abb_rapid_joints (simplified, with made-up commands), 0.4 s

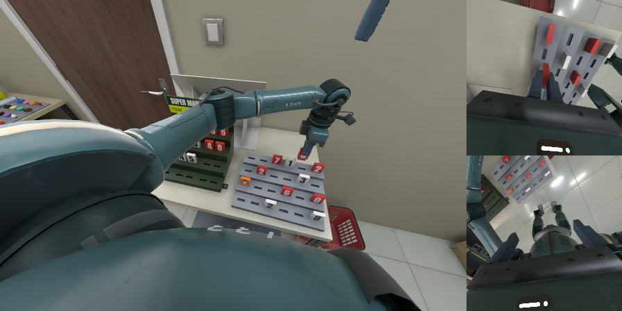R joints 154 13 -101 86 -29 100 -108, 288 -4 539, 0 0 -100, 0 -100 0, 110. L joints 78 15 -76 65 -105 94 -20, 563 74 160, 1 -1 -100, -93 -36 0, 11. Torso joints 489. Base. Head 37 47. Camera 93 47 557, 55 41 -73, 60 -80 0
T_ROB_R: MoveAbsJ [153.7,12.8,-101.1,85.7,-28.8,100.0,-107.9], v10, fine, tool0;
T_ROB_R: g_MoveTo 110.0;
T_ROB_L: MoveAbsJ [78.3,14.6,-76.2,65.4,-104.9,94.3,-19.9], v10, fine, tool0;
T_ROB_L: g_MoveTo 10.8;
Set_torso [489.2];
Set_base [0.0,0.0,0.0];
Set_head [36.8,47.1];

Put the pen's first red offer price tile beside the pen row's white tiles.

T_ROB_L: MoveAbsJ [75.4,31.5,-74.6,86.4,-102.7,96.0,-15.7], v300, fine, tool0;
T_ROB_L: g_MoveTo 0.0;
Set_base [0.0,-0.1,0.0];
Set_head [36.6,47.0];
